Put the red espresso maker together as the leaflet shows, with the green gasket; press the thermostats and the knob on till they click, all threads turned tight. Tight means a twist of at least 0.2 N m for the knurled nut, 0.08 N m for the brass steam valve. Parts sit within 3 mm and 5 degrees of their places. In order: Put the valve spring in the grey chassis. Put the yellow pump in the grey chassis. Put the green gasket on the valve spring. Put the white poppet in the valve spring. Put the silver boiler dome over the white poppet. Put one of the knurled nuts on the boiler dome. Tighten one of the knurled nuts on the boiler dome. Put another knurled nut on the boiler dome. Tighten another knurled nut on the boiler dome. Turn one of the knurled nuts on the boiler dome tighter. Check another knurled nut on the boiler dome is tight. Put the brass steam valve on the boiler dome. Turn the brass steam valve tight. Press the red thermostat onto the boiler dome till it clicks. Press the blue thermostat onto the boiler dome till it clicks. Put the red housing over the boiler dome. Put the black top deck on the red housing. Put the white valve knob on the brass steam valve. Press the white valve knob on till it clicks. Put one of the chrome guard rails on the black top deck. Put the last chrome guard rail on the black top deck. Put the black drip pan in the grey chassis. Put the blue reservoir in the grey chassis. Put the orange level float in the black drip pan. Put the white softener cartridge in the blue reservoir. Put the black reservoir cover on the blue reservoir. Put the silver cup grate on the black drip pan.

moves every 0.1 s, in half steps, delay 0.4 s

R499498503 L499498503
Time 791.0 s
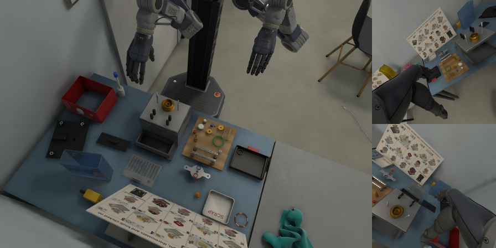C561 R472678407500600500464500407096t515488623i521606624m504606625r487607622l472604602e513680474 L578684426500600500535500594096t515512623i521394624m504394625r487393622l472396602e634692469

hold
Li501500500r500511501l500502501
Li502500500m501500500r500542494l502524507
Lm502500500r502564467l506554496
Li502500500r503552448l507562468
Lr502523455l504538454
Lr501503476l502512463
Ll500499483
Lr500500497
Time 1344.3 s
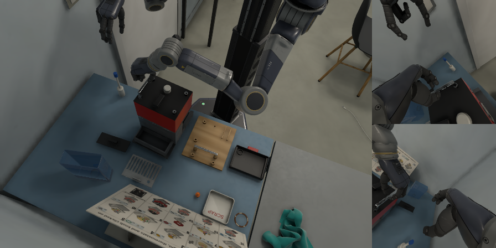C561 R443661433490597476461474412071t515504624i524589625m507589625r490540566l479539559e473678515 L470688405497600499591502458016t515469624i523438625m507438625r490459564l479462558e562663364

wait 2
L512476493500496500500t500501500i500499500m500499500
L525458483500490500500e511484482
L543470471500478500500e532496479
L560492459502470499500e554516481
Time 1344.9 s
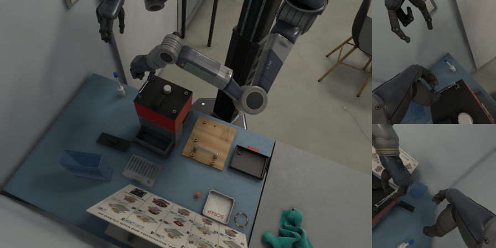C561 R443661433490597476461474412071t515504624i524589625m507589625r490540566l479539559e473678515 L470686405497600499591502458016t515469624i523438625m507438625r490460566l479461559e561662364

L568506454502466499500
L568514454500464500500
L567520455499466498500
L564524455499466498500
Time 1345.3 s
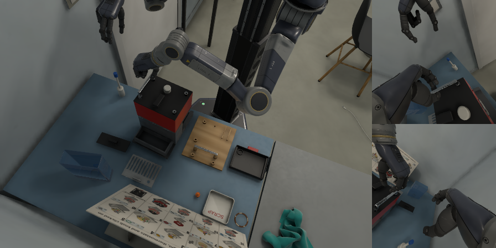C561 R443661433490597476461474412071t515504624i524589625m507589625r490540566l479539559e473678515 L478680399497600500596502472018t514470624i523437625m507437625r490460566l479461559e568663360

L564524455499466498500e567530513
L565524456501466497500e566528515
L565524456501466497500e563530522
L564524455499466498500e561532530
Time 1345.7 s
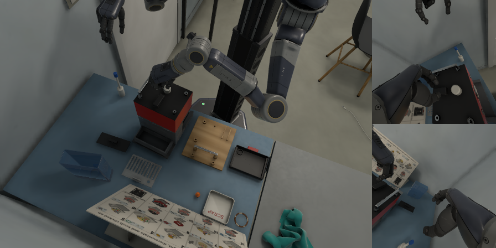C561 R443661433490597476461474412071t515504624i524589625m507589625r490540566l479539559e473678515 L493685389498600499600502499018t514470624i523437625m507437625r490460566l479461559e583671361

L564522455500466500500e561530534
L565522456500466500500
L565524456499466498500
L565524456501466497500
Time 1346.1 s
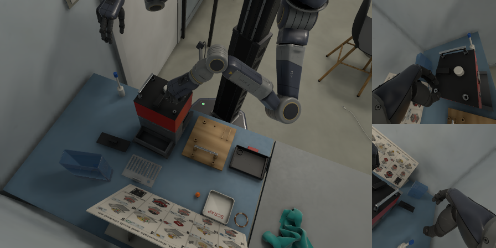C561 R443661433490597476461474412071t515504624i524589625m507589625r490540566l479539559e473678515 L505689380499600499597502522018t514470624i523437625m507437625r490460566l479461559e598678367

L563526457501464497500
L561532458499464498500e543520556
L557540458500466500500e542518561
L553548463500466500500e535518565
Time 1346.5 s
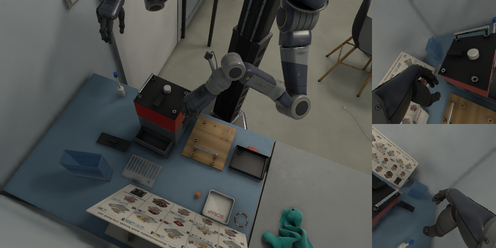C561 R443661433490597476461474412071t515504624i524589625m507589625r490540566l479539559e473678515 L519695369499600499588501547018t514470624i523437625m507437625r490460566l479461559e611685378

L545558470500466500500
L537566477502466499500
L529570481501466497500e521502532
L522576485499466498500e526488501
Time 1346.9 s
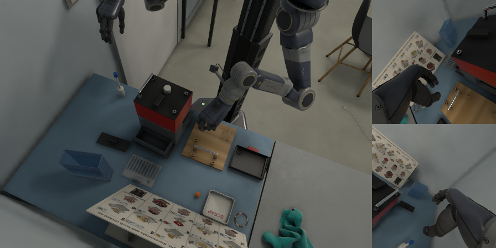C561 R443661433490597476461474412071t515504624i524589625m507589625r490540566l479539559e473678514 L532703360499600500572501569018t514470624i523437625m507437625r490460566l479461559e621690392

L516582491500470500500e529480474
L510586494500478500500e523478464
L507584496500488500500e513482470
L504576500e508484470
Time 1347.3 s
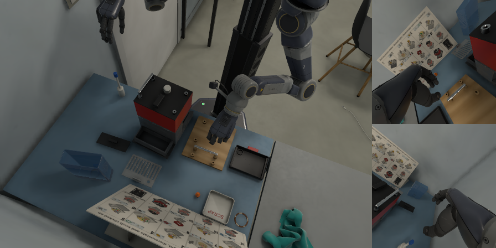C561 R443661433490597476461474412071t515504624i524589625m507589625r490540566l479539559e473678514 L539718355500600500551500586018t514470624i523437625m507437625r490460566l479461559e626690399

L504554502e503490480
L501530502e499498494
L501512502
hold
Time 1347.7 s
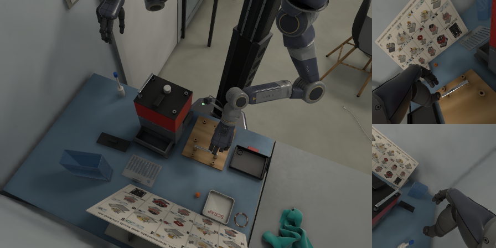C561 R443661433490597476461474412071t515504624i524589625m507589625r490540566l479539559e473678514 L541737353500600500539500592018t514470624i523437625m507437625r490460566l479461559e630685392

hold
hold
hold
hold
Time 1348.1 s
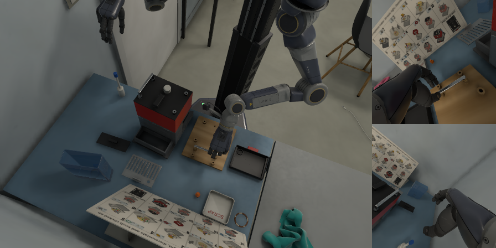C561 R443661433490597476461474412071t515504624i524589625m507589625r490540566l479539559e473678514 L541743354500600500539500592018t514470624i523437625m507437625r490460566l479461559e630685391

hold
L500498500
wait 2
L501500502
hold
L499500503
L489506509
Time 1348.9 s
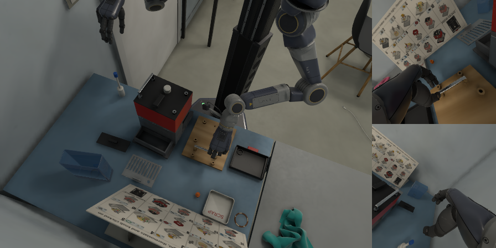C561 R443661433490597476461474412071t515504624i524589625m507589625r490540566l479539559e473678514 L541743353500600500539500592018t514470624i523437625m507437625r490460566l479461559e629685391

L477514513
L468522516
L466528517498500501500
L479530512
L496526505
L503514501
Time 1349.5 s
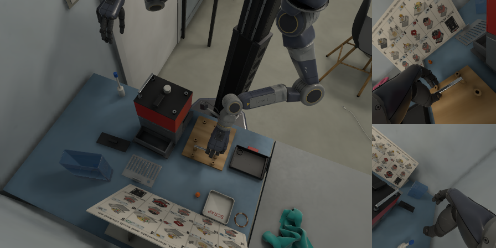C561 R443661433490597476461474412071t515504624i524589625m507589625r490540566l479539559e473678514 L536746356500600500539500592018t514470624i523437625m507437625r490460566l479461559e625688393

L503504501
hold
hold
hold
